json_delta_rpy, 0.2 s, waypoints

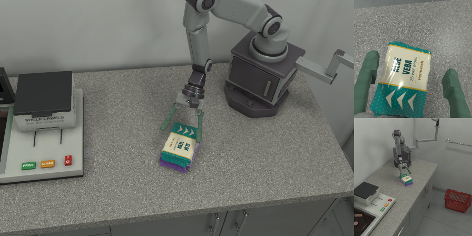R 385 -69 1013, 63 16 -76, 29 -96 3, 100. Camera 1002 308 1953, -54 -35 -77, -59 81 5

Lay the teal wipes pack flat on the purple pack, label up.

{"arm": {"position": {"x": 14.0, "y": -2.1, "z": 40.0}, "rotation": {"roll": -2.1, "pitch": -5.8, "yaw": 0.7}}}
